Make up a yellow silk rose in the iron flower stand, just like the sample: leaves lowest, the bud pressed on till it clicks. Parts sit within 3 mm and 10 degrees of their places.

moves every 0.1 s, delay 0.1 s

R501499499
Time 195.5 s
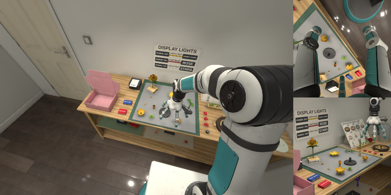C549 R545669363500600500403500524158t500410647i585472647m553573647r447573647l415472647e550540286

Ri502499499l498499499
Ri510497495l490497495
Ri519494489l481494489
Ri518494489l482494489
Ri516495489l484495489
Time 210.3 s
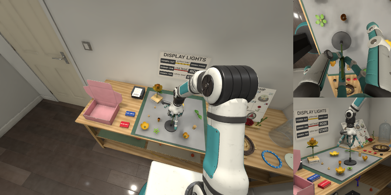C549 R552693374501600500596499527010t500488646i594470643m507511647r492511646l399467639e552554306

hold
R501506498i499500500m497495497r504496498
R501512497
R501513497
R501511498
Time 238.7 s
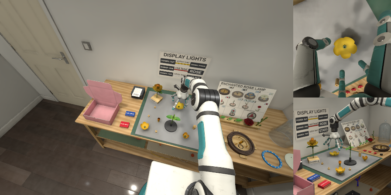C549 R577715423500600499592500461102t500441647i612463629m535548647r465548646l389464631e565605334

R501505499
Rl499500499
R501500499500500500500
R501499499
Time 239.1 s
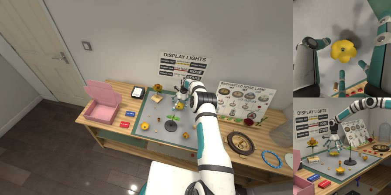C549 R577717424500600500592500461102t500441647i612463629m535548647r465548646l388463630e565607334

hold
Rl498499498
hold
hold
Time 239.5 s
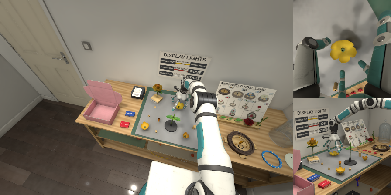C549 R577717424500600500592500461102t500441647i612463629m535548647r465548646l388463630e565607334

R501503499500495500500l500500499
R503507498500490500500
R503511498500491500500l499500499
R502513499500494500500t500502500m499499500r501498500l498499498
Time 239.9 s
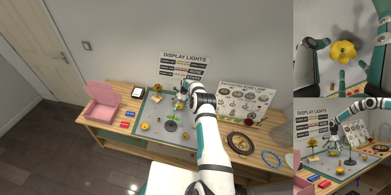C549 R578720424500600500596499471102t500441647i612463629m535548647r465548646l390464632e565610334

R501513498500497500500t500505500m497496500r503496500l497499497
R501510499
R501506499t500505500m497496500r503496500
Rt500505500m497496500r503496500
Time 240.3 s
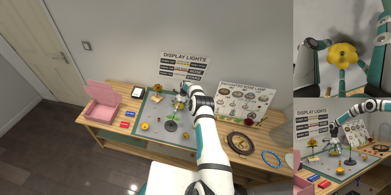C549 R578725424500600499596499473093t500446647i612463629m532544647r468544646l390464632e565614335

Rt500505500m497496500r503496500
Rt500505500m497496500r503496500
Rt500501500m500499500r501499500
Rt500504499i498501502m498497499r502497499l499500499
R500497498t500505499i494502505l502501501
R500490498m497497499r503496499l503501503
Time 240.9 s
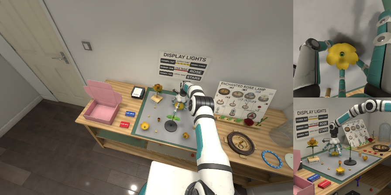C549 R578725424500600499596499473087t500449647i611464630m531542646r469542646l391465633e565614335

R500481497501499500500t500505499i494502505l503501502
R498470490500496500500i494502505l501500501
R496463482500494500500i494502504l501500501
R493459474500492500500i494502504l503501502
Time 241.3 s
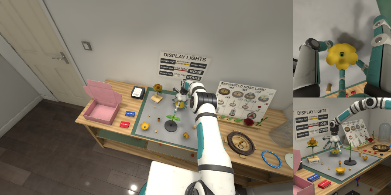C549 R577716421501600500597499477087t500449646i604466637m530542646r470542646l395466636e565598332

R492459468499489500500i495502503l501500501
R491460465499488500500
R490462463500488501500
R489464461500487501500
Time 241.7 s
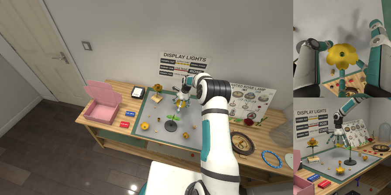C549 R573698407501600500600499493087t500449646i598468640m530542646r470542646l397466638e562574322

R488466460499487500500
R488467459499487500500
R488469458499486500500
R488471458499486500500
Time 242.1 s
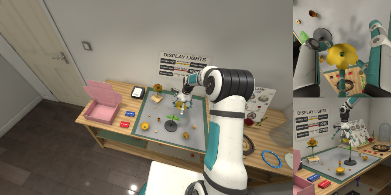C549 R568683390501600501599499514087t500449646i598468640m530542646r470542646l396466637e559555307

R488474460499488500500
R489481465499489500500
R491488471499491500500
R495497481499494501500
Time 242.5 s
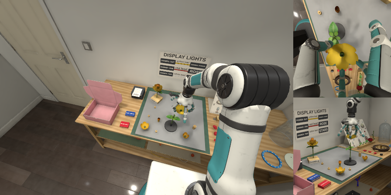C549 R562674374501600501595499532087t500449646i598468640m530542646r470542646l396466637e556545294

R498503490499497501500
R500503496
R501501498
R501500498
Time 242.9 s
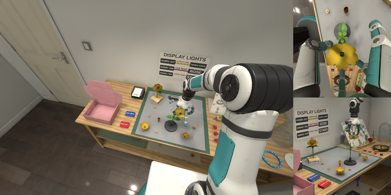C549 R561675370500600500593500536087t500449646i598468640m530542646r470542646l396466637e556544294

hold
hold
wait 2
R492501502
R484504505
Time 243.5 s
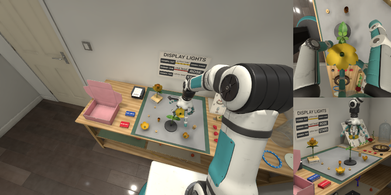C549 R561675370500600500593500535087t500449646i598468640m530542646r470542646l396466637e556545294

R480506506
R481506505
R489507502
R497507500
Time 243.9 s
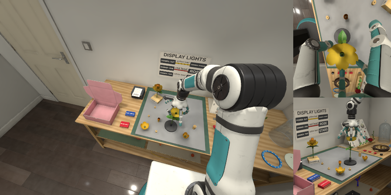C549 R552678373500600500593500536087t500449646i598468640m530542646r470542646l396466637e553547297

R501506499
R501505499
hold
hold
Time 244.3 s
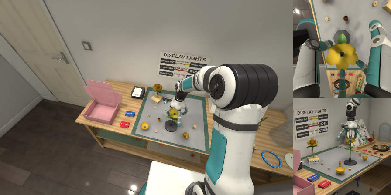C549 R552681373500600500593500536087t500449646i598468640m530542646r470542646l396466637e553548299

hold
hold
R501506498
R501513498
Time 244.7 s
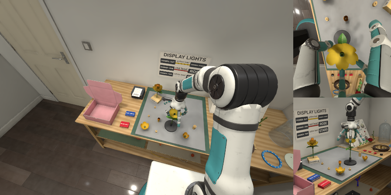C549 R552682373500600500593500536087t500449646i598468640m530542646r470542646l396466637e553548300

R500515499
R500513499
R500509498
R501506498t500503500m498497500r501497500
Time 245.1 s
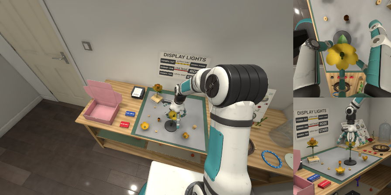C549 R552688373500600500593500536087t500449646i598468640m530542646r470542646l396466637e553551303

Rt500501500m499499500r500499500
R501500499t500499500m500501500r500501500
Rr500501500
Rt500499500m501501500r500501500
Rt500499500m501501500r499501500
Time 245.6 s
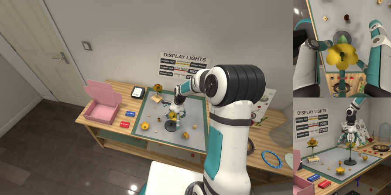C549 R552689373500600500593500536090t500447647i598468640m531543646r469543646l396466637e553551303

Rt500497500m502503500r498503500
Rt500497500m502503500
Rt500497500i507498496l496499497
Rt500498500i509497494m501501500l495499496
Ri510496492l493498494
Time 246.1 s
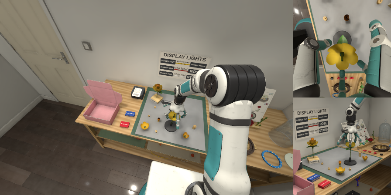C549 R552689373500600500593500536096t500444647i602467638m533546646r467546646l395466636e553551303

Ri508497493l496499496
Ri506498495l496499496
Rl496499496
Rl496499496
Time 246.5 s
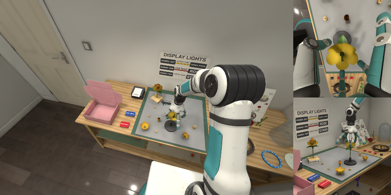C549 R552689373500600500593500536097t500443647i612464630m533546646r467546646l391465633e553551303

R501498499i501500499
R501490499
R499482498t500502500m499498500r501498500l496498496
R491476497500497500500t500505500m497496500r503496500
R481476497500494500500
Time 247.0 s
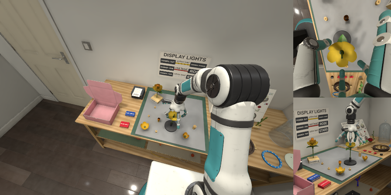C549 R551684373500600500593500536095t500444647i613464629m532545646r467545646l391465633e552548299

R468484497500490500500t500505500m497496500r503496500
R456494496500487500500t500505500m497496500r503496500
R451505495500485500500t500505499i499500501m497496500r503496500
R452513495500485500500t500517496i495501504m491487497r509487497l499500500
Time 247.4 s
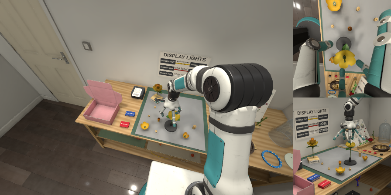C549 R535679372501600500586499551083t500451647i613464629m529540646r471540646l390464632e545547298

R455520495500485500500t500501500i499500500m500499500r500499500l497499497
R458525495500485501500t500496501i501500499
R460529496500486501500
R463532496500486501500l499500499
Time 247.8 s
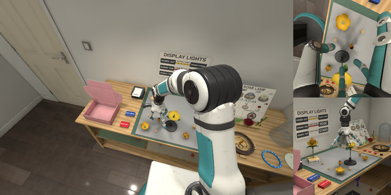C549 R515689370501600500572500570076t500454646i612464630m527537646r473537646l388463630e535554303

R466534496501487501500
R470535496501489501500
R478532497500491501500
R486527498500494501500
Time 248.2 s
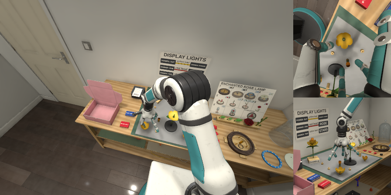C549 R500705369501600500557500582079t500452646i613464629m528538646r472538646l387463629e526564310

R493519498
R498511498501499500500
R500505498
hold
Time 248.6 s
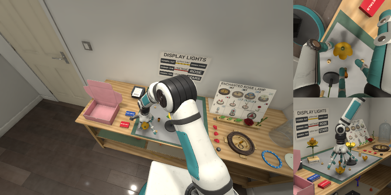C549 R497713368501600500554499584079t500452646i613464629m528538646r472539646l387463629e523568313

hold
R501499499
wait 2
R501504501
R501510502
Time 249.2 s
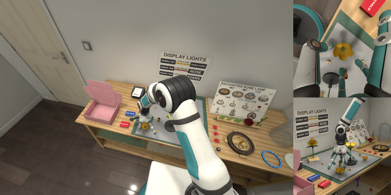C549 R497714369501600500554499584079t500452646i613464629m528538646r472539646l387463629e523569313

R501513501
R501513500t500501500m499499500r501499500
R501511499t500505500m497496500r503497500
R501508499
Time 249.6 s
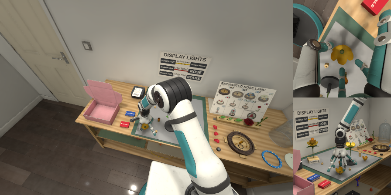C549 R497720369501600500554500584077t500454646i613464629m527537646r472538646l387463629e522573316

Rt500504500m497496500r503497500
R501500499t500504500m497497500r502496500
Rt500504500m497497500r502496500
Rt500501500m497496500r502496500
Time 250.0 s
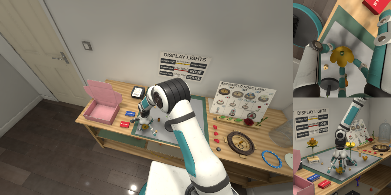C549 R498721369501600500554499584067t500459647i613464629m524534646r475534646l387463629e522574316

Rt500501500m500499500r501500500
Rt500505499i497501503m498497499r502498499l503501503
R500497499i495501505l506502505
R500490499i494502505r502497499l506502505
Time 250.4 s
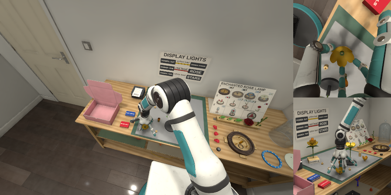C549 R497721369501600500554499584066t500459647i611464631m524533647r476533646l390464631e522574316

R502482499i494502505m498497499l506502505
R507471499i495502504l506502505
R514461500i494502505l506502505
R523456501
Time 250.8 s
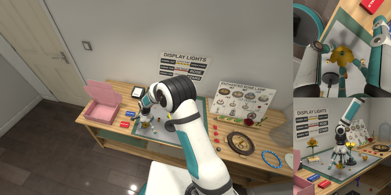C549 R501709369500600501554499584066t500459647i604466637m524533646r476533646l397467637e526565311

R531457501
R537459502i500500499
R540461502
R541462502i501500499
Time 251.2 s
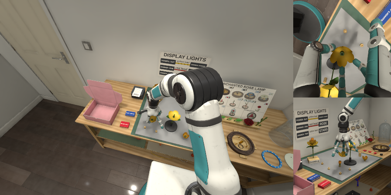C549 R516691371500600501554499584066t500459647i601467639m524533646r476533646l399467639e536553303

R542464503i496501502
R545468503
R547471503500501500500
R549476503
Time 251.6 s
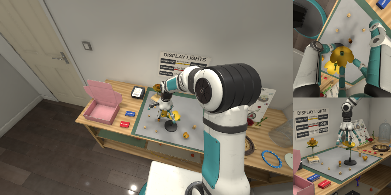C549 R535676373500600501554500584066t500459647i598468640m524533646r476533646l399467639e546546296

R549482503
R544490503
R537496502
R524502501
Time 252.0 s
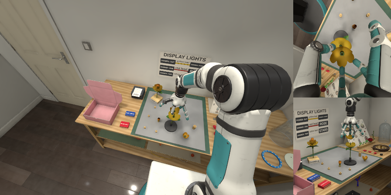C549 R554672374500600500554500584066t500459647i597468640m524533646r476533646l399467639e554545294

R512506500
R504505499
hold
hold
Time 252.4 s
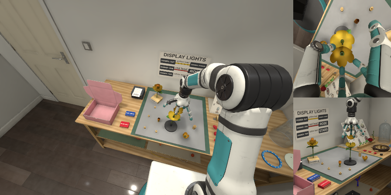C549 R557674374500600500555500584066t500459647i597468640m524533646r476533646l399467639e555546295

hold
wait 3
R495502497
R489506495
R488508495
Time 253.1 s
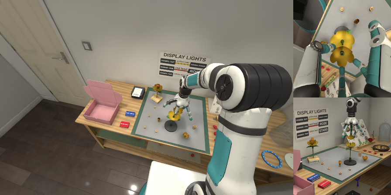C549 R555675374500600500555500584066t500459647i597468640m524533646r476533646l399467639e554546296

R491508496
R496507497
R499505498
R501504499
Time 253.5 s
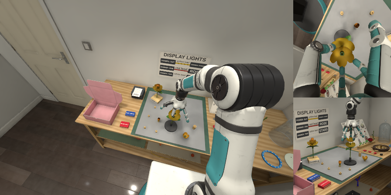C549 R552678373500600500555499584066t500459647i597468640m524533646r476533646l399467639e553547297

R501504499
hold
hold
hold
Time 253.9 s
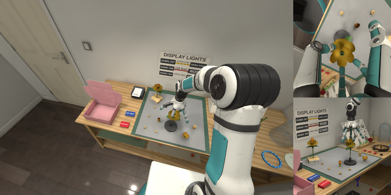C549 R552680373500600500555500584066t500459647i597468640m524533646r476533646l399467639e553547298

R501507498
R501514498
R500513499
R500508499t500504499r501498500
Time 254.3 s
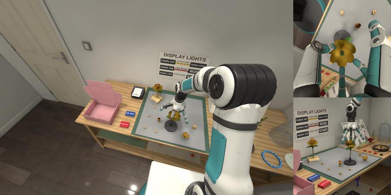C549 R552684373500600500555500584066t500459647i597468640m524533646r476533646l399467639e553549301

Rt500501500m499499500r501499500
R501500498500500500500t500499500m500501500r500501500
Rm501501500
Rt500499500r499501500
